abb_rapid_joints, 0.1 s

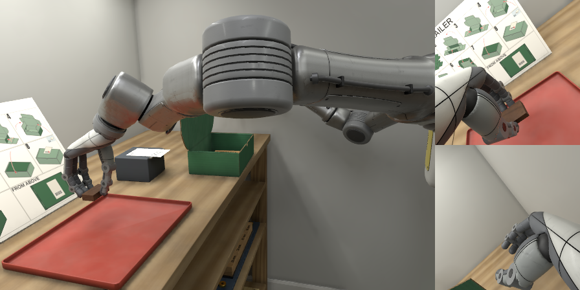R joints 45 34 -7 83 58 -47 66, 862 -257 1039, 37 89 -27, 92 -38 0, 37, tips 14 25 134, 25 77 135, 6 78 135, -11 78 131. L joints 79 81 -88 99 62 -52 67, 726 473 942, 2 0 -100, -96 -29 -2, 24, tips 15 -28 134, 25 -68 136, 7 -68 135, -12 -68 132. Torso joints 634. Base. Camera 87 921 1226, 55 -79 -26, -83 -56 -4
T_ROB_R: MoveAbsJ [45.5,34.2,-6.6,82.8,58.1,-46.6,66.3], vmax, fine, tool0;
T_ROB_R: g_MoveTo 36.6;
T_ROB_R: Set_thumb [14.3,24.7,134.1];
T_ROB_R: Set_index [24.9,77.4,135.3];
T_ROB_R: Set_middle [6.1,77.6,135.0];
T_ROB_R: Set_ring [-11.3,78.1,131.0];
T_ROB_L: MoveAbsJ [79.1,80.9,-88.4,98.7,62.0,-51.9,66.9], vmax, fine, tool0;
T_ROB_L: g_MoveTo 23.8;
T_ROB_L: Set_thumb [14.9,-28.3,133.9];
T_ROB_L: Set_index [25.2,-68.1,135.5];
T_ROB_L: Set_middle [6.8,-68.3,135.0];
T_ROB_L: Set_ring [-11.7,-67.5,131.7];
Set_torso [633.8];
Set_base [0.0,0.0,0.0];

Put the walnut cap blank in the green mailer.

T_ROB_R: MoveAbsJ [45.3,34.1,-6.7,82.7,58.1,-46.4,66.1], vmax, fine, tool0;
T_ROB_R: g_MoveTo 36.1;
T_ROB_R: Set_thumb [14.4,24.6,134.1];
T_ROB_R: Set_index [24.9,77.2,135.1];
T_ROB_R: Set_middle [6.1,77.5,134.9];
T_ROB_R: Set_ring [-11.3,77.4,131.1];
T_ROB_L: MoveAbsJ [81.1,79.5,-88.8,106.5,58.3,-57.6,75.8], vmax, fine, tool0;
T_ROB_L: g_MoveTo 8.8;
T_ROB_L: Set_thumb [15.9,-40.2,131.0];
T_ROB_L: Set_index [23.8,-61.8,133.8];
T_ROB_L: Set_middle [6.7,-65.5,134.0];
T_ROB_L: Set_ring [-11.5,-65.5,131.4];
Set_torso [636.1];
Set_base [0.1,-0.1,0.0];
